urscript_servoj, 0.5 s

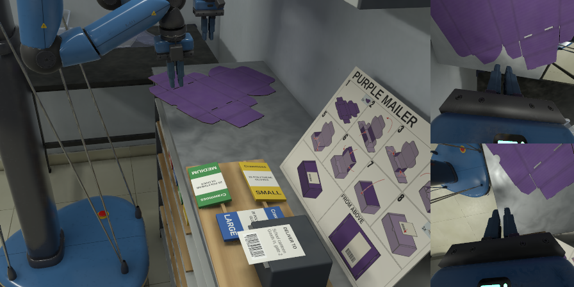R joints -10 -14 130 0 -112 100, 339 -168 140, 5 1 -100, 100 0 5, 12. L joints -6 13 100 0 -112 96, 503 171 140, 1 -1 -100, -100 0 -1, 12. Torso joints 808. Base. Camera 170 -1210 637, 22 81 -55, 97 -24 4
servoj([-0.1785, -0.2484, 2.2607, 0.0033, -1.9570, 1.7489]) # right
rq_move(223) # right
servoj([-0.1054, 0.2216, 1.7435, 0.0050, -1.9577, 1.6779]) # left
rq_move(222) # left
set_torso([0.808])
set_base([0.000, 0.000, 0.0000])

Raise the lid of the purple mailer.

servoj([-0.1744, -0.2474, 2.2675, 0.0044, -1.9637, 1.7453]) # right
servoj([-0.1080, 0.2227, 1.7496, 0.0040, -1.9641, 1.6802]) # left
set_torso([0.776])
set_base([0.000, 0.000, -0.0001])
